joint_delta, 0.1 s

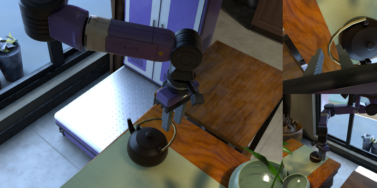R joints -31 85 -95 93 84 -85 46, 463 530 94, 0 1 -100, 98 -21 0, 34. Torso joints 357. Camera 980 791 775, -57 -42 -71, -64 77 6

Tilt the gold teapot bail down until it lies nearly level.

R500510513504511487502510
